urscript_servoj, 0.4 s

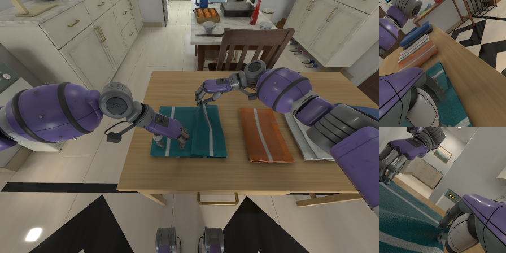R joints 93 30 -65 59 126 -65 -83, 591 -53 810, 1 43 -90, 1 90 43, 0, tips 15 48 120, 22 60 125, 3 58 125, -13 53 122. L joints 96 53 -80 121 88 -54 -30, 396 63 805, 0 -1 -100, 1 100 -1, 46, tips 15 -16 124, 21 -77 125, 4 -77 125, -13 -78 122. Torso joints 344. Base. Head 0 54. Camera 182 0 1213, 58 0 -81, 0 -100 0
servoj([1.6221, 0.5268, -1.1322, 1.0307, 2.2026, -1.1409, -1.4486]) # right
rq_move(255) # right
set_thumb([0.015, 0.048, 0.120]) # right
set_index([0.022, 0.060, 0.125]) # right
set_middle([0.003, 0.058, 0.125]) # right
set_ring([-0.013, 0.053, 0.122]) # right
servoj([1.6764, 0.9168, -1.4032, 2.1034, 1.5341, -0.9470, -0.5157]) # left
rq_move(133) # left
set_thumb([0.015, -0.016, 0.124]) # left
set_index([0.021, -0.077, 0.125]) # left
set_middle([0.004, -0.077, 0.125]) # left
set_ring([-0.013, -0.078, 0.122]) # left
set_torso([0.344])
set_base([0.000, 0.000, 0.0000])
set_head([-0.0003, 0.9507])

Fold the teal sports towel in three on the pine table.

servoj([1.5213, 0.4765, -0.9916, 0.8844, 2.3503, -1.2432, -1.6460]) # right
set_thumb([0.021, 0.078, 0.101]) # right
set_index([0.019, 0.034, 0.113]) # right
set_middle([0.004, 0.046, 0.119]) # right
rq_move(134) # left
